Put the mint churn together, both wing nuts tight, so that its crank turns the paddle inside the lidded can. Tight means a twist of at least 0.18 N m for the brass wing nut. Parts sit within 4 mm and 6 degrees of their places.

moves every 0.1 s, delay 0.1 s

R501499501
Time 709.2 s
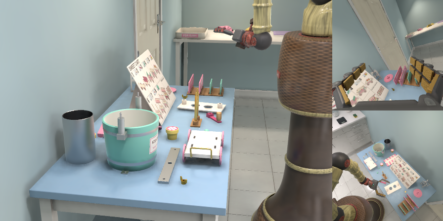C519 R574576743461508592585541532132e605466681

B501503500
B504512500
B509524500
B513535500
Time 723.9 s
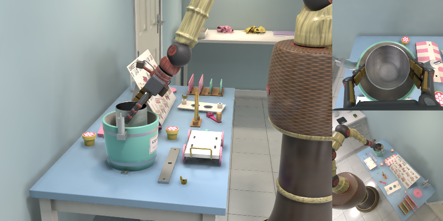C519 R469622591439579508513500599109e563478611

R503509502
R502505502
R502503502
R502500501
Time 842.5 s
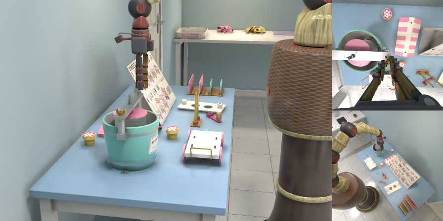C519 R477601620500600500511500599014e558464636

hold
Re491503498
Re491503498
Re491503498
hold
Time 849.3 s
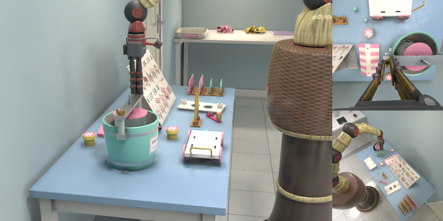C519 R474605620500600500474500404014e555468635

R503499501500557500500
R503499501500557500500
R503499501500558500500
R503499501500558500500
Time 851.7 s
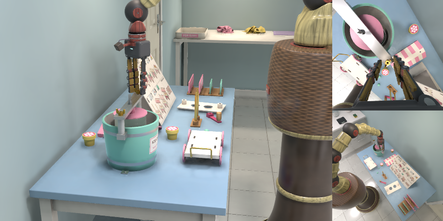C519 R474605620500600500425500567038e555468635

R502498501500444500500
R501498501500444500500
R501499501500444500500
R501498502500444500500
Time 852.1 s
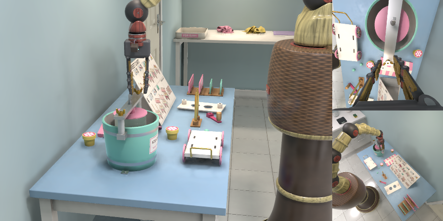C519 R474605620500600500400500493038e555468635

R501498502500444500500
R501498501500444500500
R502498501500444500500
R502498501500444500500
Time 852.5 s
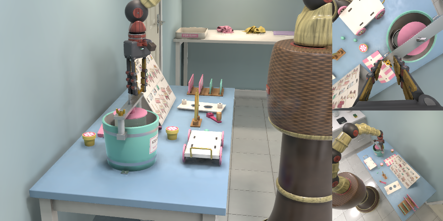C519 R474605620500600500436500424038e555468635

R501498501501444500500
R501498501501444500500
R501498501500444500500
R501498501500444500500
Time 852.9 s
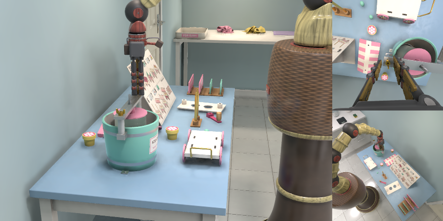C519 R474605620500600501510501401038e555468635

R501498501500444500500
R501498501500444500500
R501498501500444500500
R501498501500444500500
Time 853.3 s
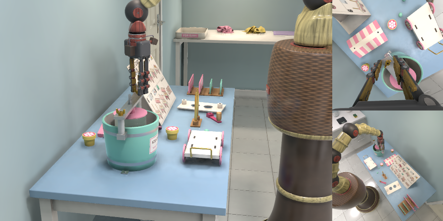C519 R474605620500600500579500438038e555468635

R501498501500444500500
R501498501500444500500
R501499501500444500500
R502498500500444500500
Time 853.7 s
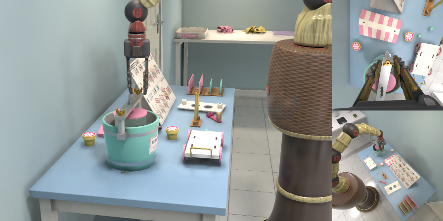C519 R474605620500600500599500513038e555468635

R502498500500444500500
R502498501500444500500
R501498501500444500500
R501498501500444500500
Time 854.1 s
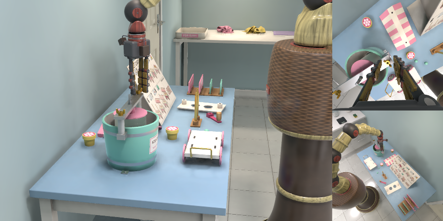C519 R474605620500600500559500581038e555468635

R501498501500448501500
R502498501500467501500
R502498501500487500500
hold
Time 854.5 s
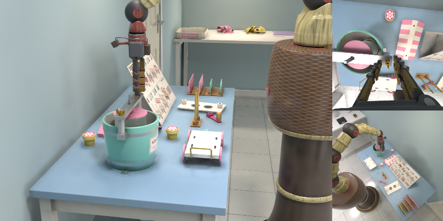C519 R474605620500600500504500600038e555468635

hold
R501498501500500500462
hold
hold
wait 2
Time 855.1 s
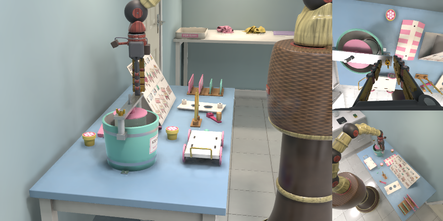C519 R474605620500600500503500600038e555468635

hold
hold
hold
hold
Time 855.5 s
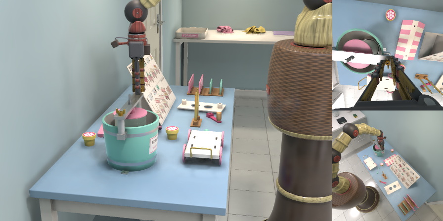C519 R474605620500600500503500600015e555468635

hold
R501498502500504500500
R501498502500523500500
R501498502500544501500
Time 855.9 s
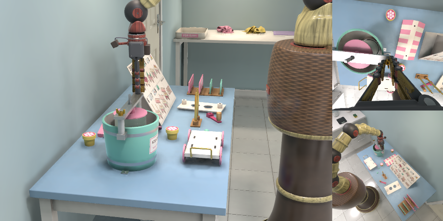C519 R474605620500600500505500600013e555468635

R501498502500556501500
R501498502500559500500
R501498502500560500500
R501498502500560500500
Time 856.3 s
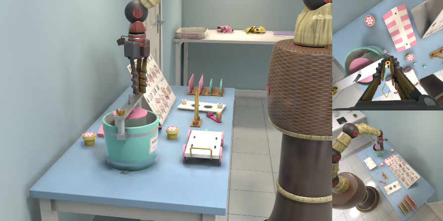C519 R474605619500600500568500573013e555468635

R501498502500559500500
R502498502500559500500
R502498502500559501500
R502497502500559501500
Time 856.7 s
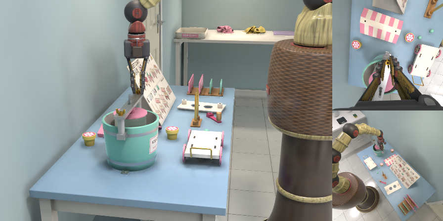C519 R474605620500600500600500498013e555468635

R502497502500559500500
R502497502500559500500
R502497502500559500500
R502497502500559500500
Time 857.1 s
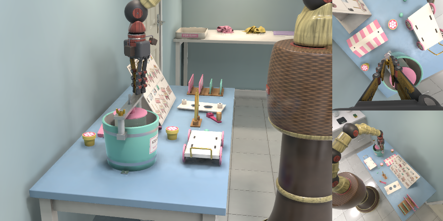C519 R474605620500600500566501425013e555468635

R503497502500560500500
R503497502500560500500
R503497501500559500500
R503497501500559500500
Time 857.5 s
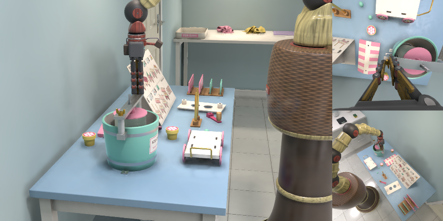C519 R474605620500600501487501401013e555468635

R502497501500559501500
R502497501500559501500
R502497501500559500500
R502497501499559500500
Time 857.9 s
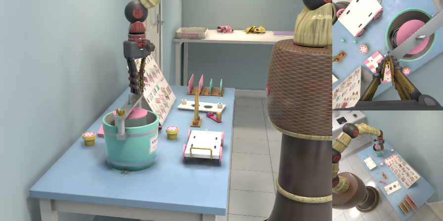C519 R474605620500600501418500443013e556468635

R502497501499559500500
R502497501500559500500
R502497501500559500500
R502497501500558500500
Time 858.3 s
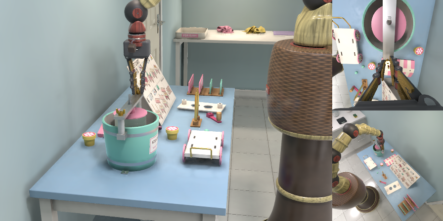C519 R474605620500600500403500523013e555468635

R501497501500558500500
R501497501500555500500
R501497501500536500500
hold
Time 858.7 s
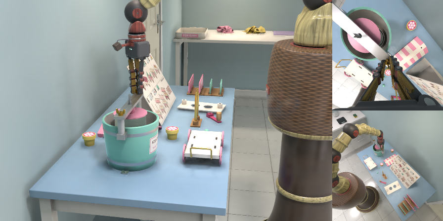C519 R474605620500600500450500587013e555468635

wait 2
R501497501500500500524
R501497501500499500500
R501497501500497500500
R501497501500495500500
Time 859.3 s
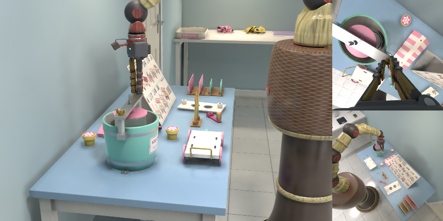C519 R474605620500600500461500592013e555469635

R502498501500486500500
R502499501500476500500
R502499501500462500500
R502498501500451500500
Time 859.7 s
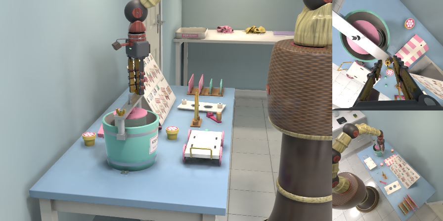C519 R474605620500600500443500582037e555469635

R502498501500445500500
R501498501500444500500
R501498502500444500500
R501498502500444500500
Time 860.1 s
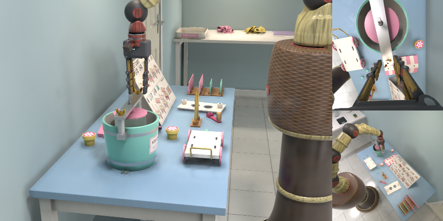C519 R474605620500600500403500523037e555469635

R502498502500444500500
R502498501500444500500
R501498501500444500500
R501498501500444500500
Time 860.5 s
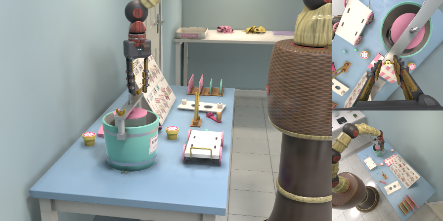C519 R474605620500600501416500446037e556468635

R501498501500444500500
R501498501500444500500
R501498501500445500500
R501498501500445500500
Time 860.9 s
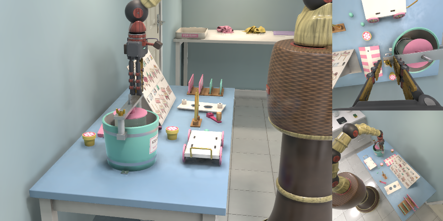C519 R474605620500600500481500402037e556468635

R501498501500444500500
R501498501500444500500
R501498501500444500500
R501498501500444500500
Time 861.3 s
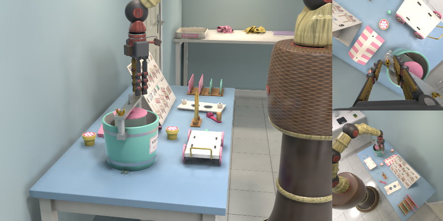C519 R474605620500600500556500417037e556468635

R501498501500444500500
R501498501500444500500
R501498501500444500500
R501498501500444500500
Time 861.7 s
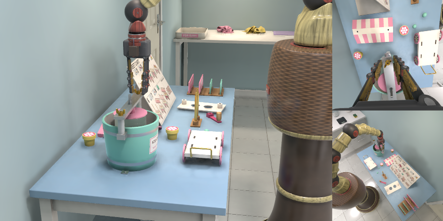C519 R474605620500600500599500483037e556468635

R502498500500444500500
R502498500500444501500
R502498501500444501500
R501498501500444500500
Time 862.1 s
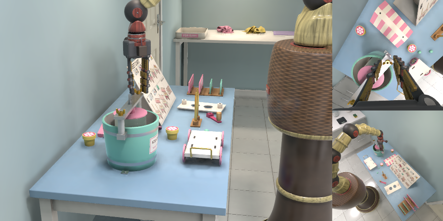C519 R474605620500600500581500559037e556468635

R501498501500444500500
R501499501500448500500
R502499501500467500500
R502498501500487500500
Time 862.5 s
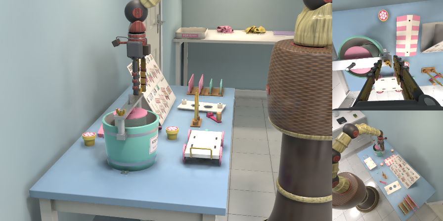C519 R474605620500600500516500599037e556469635

hold
hold
R501498501500500500462
hold
hold
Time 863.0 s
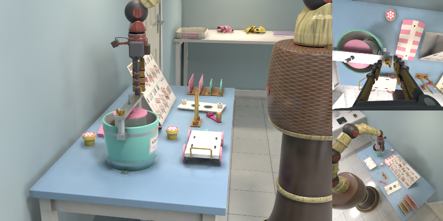C519 R474605620500600500504500600037e556469635

hold
hold
hold
hold
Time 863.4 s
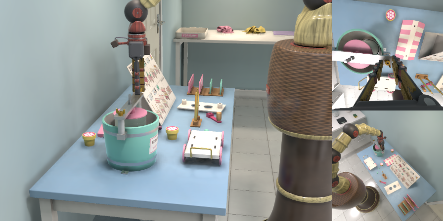C519 R474605620500600500504500600025e556469635

hold
hold
hold
R502498501500504500500
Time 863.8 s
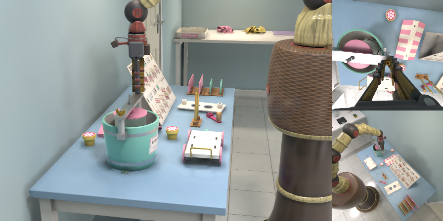C519 R474605620500600500504500600013e556469635

R502498501500523500500
R502498501500545500500
R501498502500556500500
R501498502500558500500
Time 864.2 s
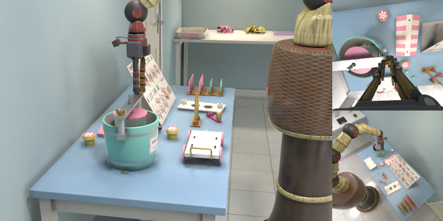C519 R474605620500600500535500594013e556469635

R501498502500558500500
R502498502500559500500
R502498502500559500500
R502498502500559500500
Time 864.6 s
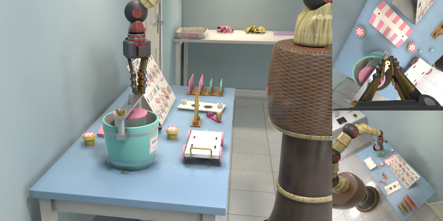C519 R474605620500600500593500538013e556469635

R502498502500558500500
R502498502500558500500
R502498502500559500500
R502498502500559500500
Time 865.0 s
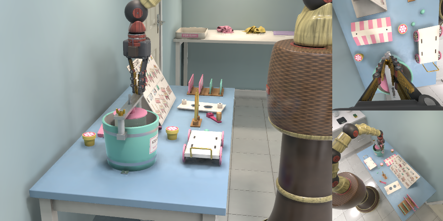C519 R474605620500600500590500457013e556469635

R502498502500558500500
R502498502500558500500
R502498502500559500500
R502498501500559500500
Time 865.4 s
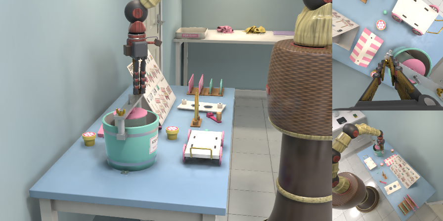C519 R474605620500600500528500404013e556469635

R502497501500558500500
R502497501500558500500
R502497501500559500500
R502497501500559501500
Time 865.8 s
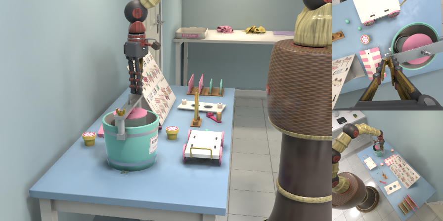C519 R474605620500600500448500415013e556469635

R502497501500559501500
R502497501500558500500
R502497501500558500500
R502497501500559501500
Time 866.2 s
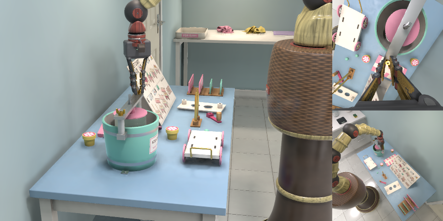C519 R474605620500600500402500482013e556469635

R502497501500559501500
R502497501500558501500
R502497501500558500500
R502497501500555500500
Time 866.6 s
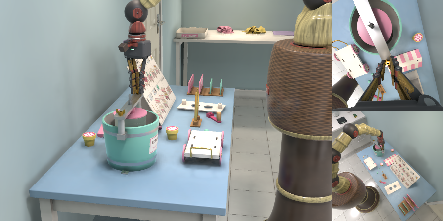C519 R474605620500600500420500560013e556469635

R502497501500536500500
hold
hold
R502497501500500500500
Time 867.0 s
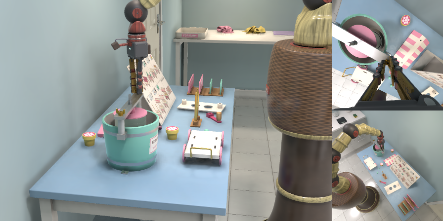C519 R474605620500600500461500592013e556469635

hold
R502497501500500500525
R502497501500499500500
R502497501500498500500
R502497501500497500500
R501498501500494500500
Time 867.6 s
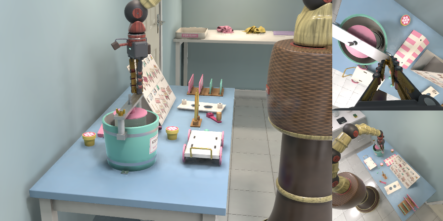C519 R474605620500600500461500592015e556469635

R501499501500486500500
R501499501500476500500
R501498501500462500500
R501498501500450500500
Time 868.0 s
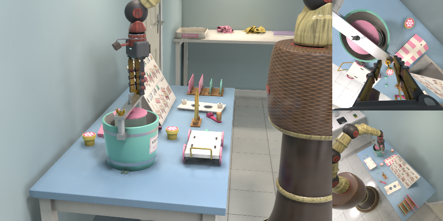C519 R474605620500600500444500583038e556469635

R502498501500445500500
R502498501500444500500
R501498502500444500500
R501498502500444500500
